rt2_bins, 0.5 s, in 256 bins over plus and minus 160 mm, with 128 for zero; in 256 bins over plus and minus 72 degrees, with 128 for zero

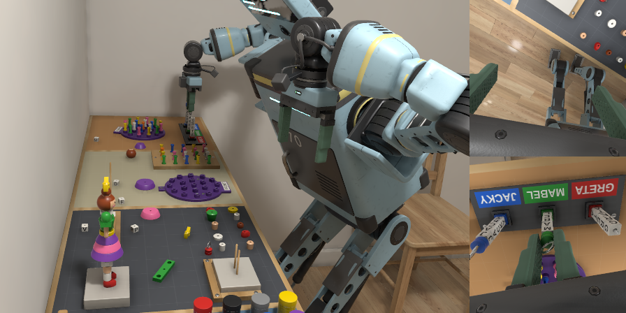R 134 -645 109, 0 0 -100, 17 99 0, 15. L 321 244 280, 0 0 -100, 0 -100 0, 110. Base. Camera 892 926 576, -49 -80 -35, -86 50 8

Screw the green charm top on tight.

0 128 128 128 129 128 127 189 128 128 128 128 128 128 0 128 128 128
